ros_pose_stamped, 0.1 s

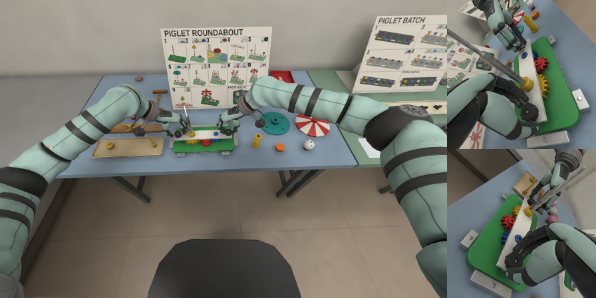R 552 -9 54, 0 0 -100, 13 99 0, 23, tips 12 21 105, 20 56 105, 5 56 105. L 540 181 54, -1 0 -100, -46 89 1, 33, tips 12 -17 105, 20 -62 105, 5 -62 105. Base. Head 1 46. Camera 171 2 518, 54 1 -84, 2 -100 0
right_pose: {position: {x: 0.5517, y: -0.0094, z: 0.0542}, orientation: {x: -0.065, y: -0.998, z: 0.002, w: 0.002}}
right_gripper: {position: 0.0227}
right_thumb: {thumb_x: 0.0119, thumb_y: 0.0210, thumb_z: 0.1047}
right_index: {index_x: 0.0203, index_y: 0.0564, index_z: 0.1053}
right_middle: {middle_x: 0.0053, middle_y: 0.0562, middle_z: 0.1054}
left_pose: {position: {x: 0.5401, y: 0.1809, z: 0.0540}, orientation: {x: 0.235, y: -0.972, z: -0.003, w: 0.003}}
left_gripper: {position: 0.0327}
left_thumb: {thumb_x: 0.0123, thumb_y: -0.0166, thumb_z: 0.1045}
left_index: {index_x: 0.0198, index_y: -0.0619, index_z: 0.1052}
left_middle: {middle_x: 0.0054, middle_y: -0.0618, middle_z: 0.1051}
base: {forward: 0.0000, left: 0.0000, turn_left: 0.000}
head: {pan: 0.017, tilt: 0.803}

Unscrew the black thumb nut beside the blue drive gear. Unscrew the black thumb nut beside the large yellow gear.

right_pose: {position: {x: 0.5511, y: -0.0095, z: 0.0541}, orientation: {x: -0.271, y: -0.963, z: 0.003, w: 0.000}}
right_gripper: {position: 0.0272}
right_thumb: {thumb_x: 0.0129, thumb_y: 0.0185, thumb_z: 0.1047}
right_index: {index_x: 0.0203, index_y: 0.0594, index_z: 0.1053}
right_middle: {middle_x: 0.0054, middle_y: 0.0592, middle_z: 0.1054}
left_pose: {position: {x: 0.5400, y: 0.1808, z: 0.0542}, orientation: {x: 0.235, y: -0.972, z: -0.003, w: 0.002}}
left_gripper: {position: 0.0331}
left_thumb: {thumb_x: 0.0124, thumb_y: -0.0162, thumb_z: 0.1046}
left_index: {index_x: 0.0198, index_y: -0.0623, index_z: 0.1052}
left_middle: {middle_x: 0.0054, middle_y: -0.0619, middle_z: 0.1052}
base: {forward: 0.0000, left: 0.0001, turn_left: 0.000}
